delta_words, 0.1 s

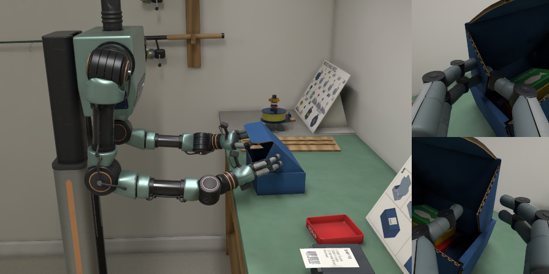R 198 551 1409, 86 -20 48, 39 -35 -85, 50, tips 0 -33 146, 12 34 147, -12 33 146. L 183 549 1635, 91 -19 -38, -29 37 -88, 0, tips 0 9 146, 12 -11 148, -12 -5 145. Base. Camera 664, -1 31 95, 100 2 0

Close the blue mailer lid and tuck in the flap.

R near 1 tipaway 0 close 1t500500500i500498500m500500500 L down 4 near 2 tipaway 1 cw 1t500480489i500523490m500508496 B500500500
